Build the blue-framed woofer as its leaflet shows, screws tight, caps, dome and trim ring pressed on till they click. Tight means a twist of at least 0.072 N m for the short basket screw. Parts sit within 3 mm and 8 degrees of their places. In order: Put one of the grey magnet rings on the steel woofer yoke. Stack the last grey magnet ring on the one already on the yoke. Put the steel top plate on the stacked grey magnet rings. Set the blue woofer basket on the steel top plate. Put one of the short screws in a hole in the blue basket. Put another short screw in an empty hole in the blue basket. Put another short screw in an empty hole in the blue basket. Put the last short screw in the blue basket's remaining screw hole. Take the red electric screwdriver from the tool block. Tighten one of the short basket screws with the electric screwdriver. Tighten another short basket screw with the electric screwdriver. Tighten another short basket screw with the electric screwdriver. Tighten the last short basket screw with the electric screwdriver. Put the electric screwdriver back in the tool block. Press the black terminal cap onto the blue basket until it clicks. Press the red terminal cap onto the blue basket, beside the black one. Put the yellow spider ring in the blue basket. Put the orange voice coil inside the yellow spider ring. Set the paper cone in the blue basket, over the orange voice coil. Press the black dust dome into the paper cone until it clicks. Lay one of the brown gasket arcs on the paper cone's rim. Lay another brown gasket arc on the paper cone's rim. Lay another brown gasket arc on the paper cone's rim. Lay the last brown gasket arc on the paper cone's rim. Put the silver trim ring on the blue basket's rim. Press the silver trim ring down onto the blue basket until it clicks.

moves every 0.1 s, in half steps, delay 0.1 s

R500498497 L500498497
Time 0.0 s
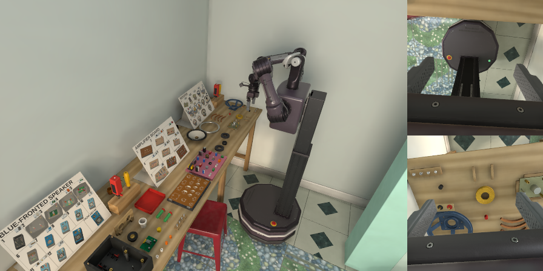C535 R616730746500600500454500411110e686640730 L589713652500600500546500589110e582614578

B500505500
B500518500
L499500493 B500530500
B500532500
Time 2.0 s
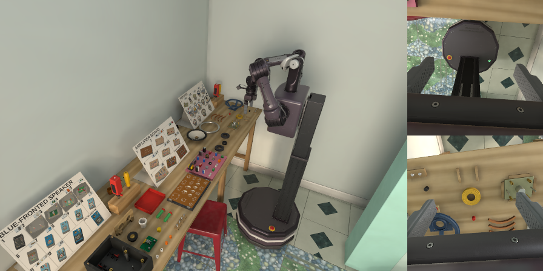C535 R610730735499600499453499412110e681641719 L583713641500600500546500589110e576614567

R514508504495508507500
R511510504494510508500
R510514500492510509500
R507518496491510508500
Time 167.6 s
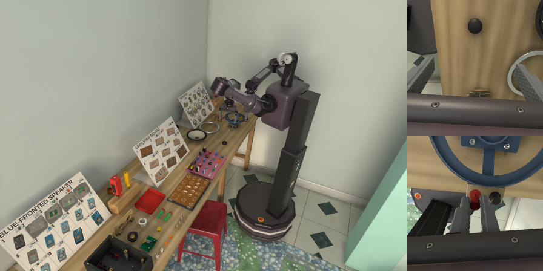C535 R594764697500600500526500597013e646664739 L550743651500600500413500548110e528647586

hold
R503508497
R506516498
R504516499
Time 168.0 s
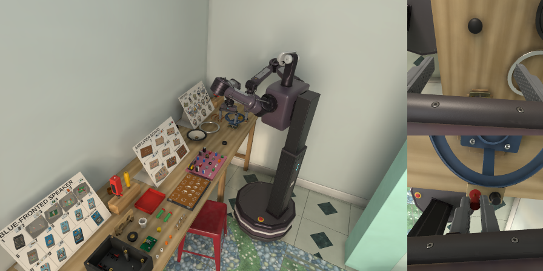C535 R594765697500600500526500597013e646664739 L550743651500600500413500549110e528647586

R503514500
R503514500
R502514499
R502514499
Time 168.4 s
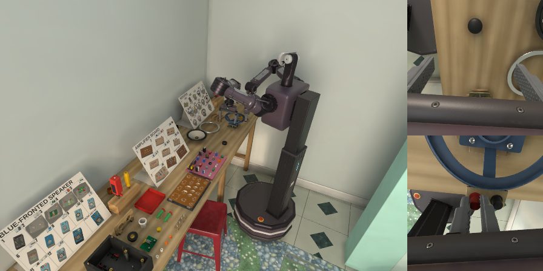C535 R594768697500600500526500597013e646666739 L550743651500600500413500548110e528647586

R502514499
hold
hold
R500510500498500501500
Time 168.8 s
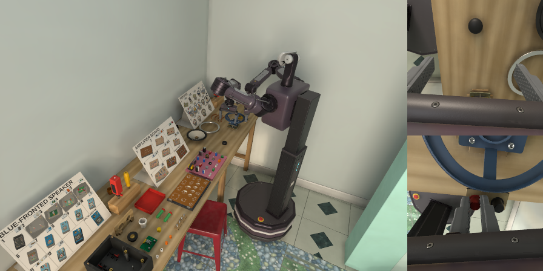C535 R594770697500600500526500597013e645667739 L551743651500600500413500549110e528647586

hold
hold
R500504500500500500510
R500500500500500500509
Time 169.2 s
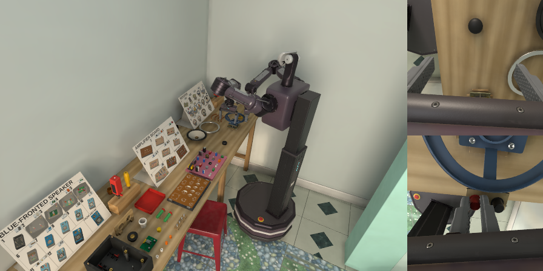C535 R594770697500600500526500597013e645668739 L551743651500600500413500549110e528647586

hold
R502500499
R502490499
R503478503
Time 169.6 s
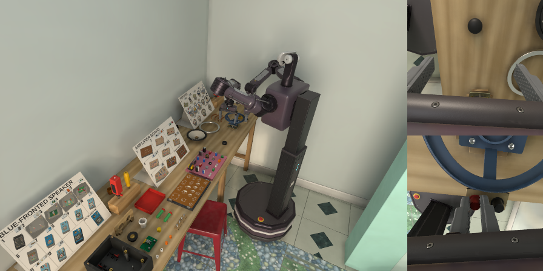C535 R594770697500600500526500597013e645667739 L550743651500600500413500548110e528647586

R502458527500504500500
R499452555501508502500
R495468579500510500500
R493488599500510500500e538490508
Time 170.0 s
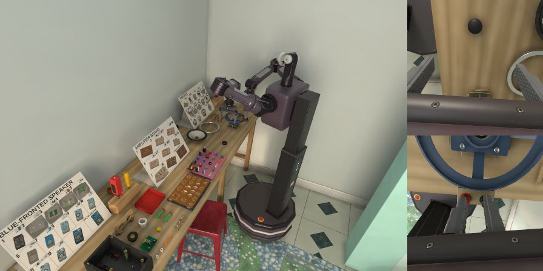C535 R594762703500600500528500596022e651664740 L550743651500600500413500548110e528647586

R491500606500510500500
R493504604500510500500
R493508604500510500500
R492514603501510502500
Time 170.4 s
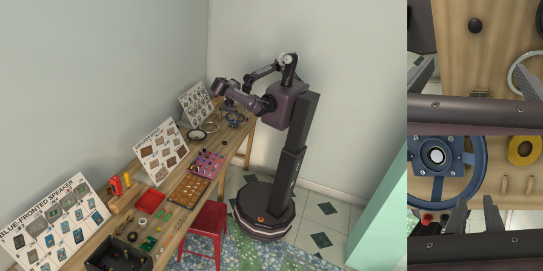C535 R592762726500600499536501593022e658663742 L550743652500600500413500548110e528647586

R492528597503510500500
R495544588502510499500
R496564561500508500500
R498574533501506502500
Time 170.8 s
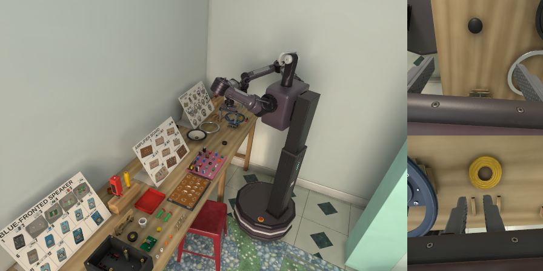C535 R590768748500600499543500590022e657667743 L550743651500600500413500549110e528647586

R500548510
R502516499
hold
hold
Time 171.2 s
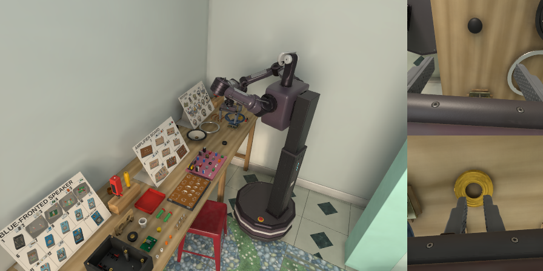C535 R589779752500600500545500589022e654673743 L550743652500600500413500549110e528647586

hold
hold
R500498500
hold
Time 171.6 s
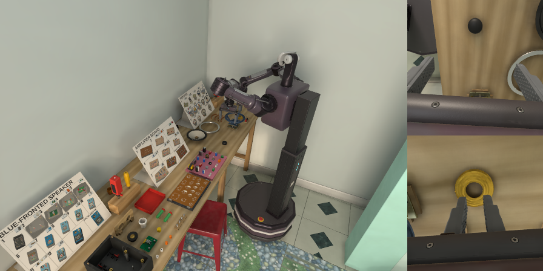C535 R589779752500600500545500589022e654673743 L550743652500600500413500548110e528647586

hold
hold
R500504497500500500540
R502510496500500500540e490502498
R503512495500500500540
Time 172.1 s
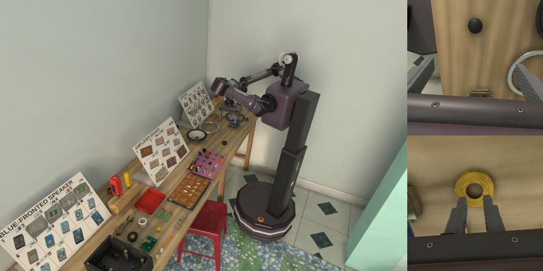C535 R589779752500600500545500589022e654673743 L550743651500600500413500549110e528647586

R502512496500500500540
R502512496500500500540
R503512497500500500540
R502512499500500500536
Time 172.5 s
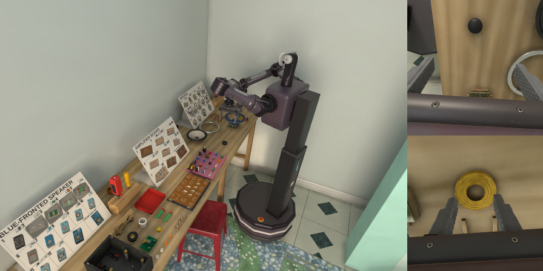C535 R589782752500600500545500589056e653674743 L550743651500600500413500549110e528647586

R502512499
R502512499
R502512499
R502512499
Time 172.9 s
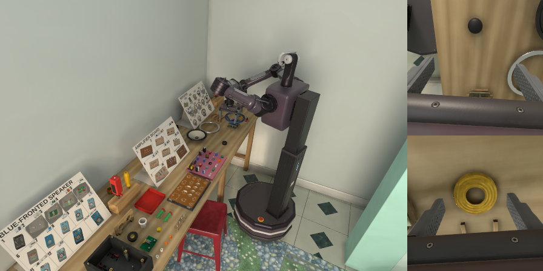C535 R589785752500600500545500589085e652676743 L550743651500600500413500549110e528647586

R502514499
R502520499
R502526499
R502518499
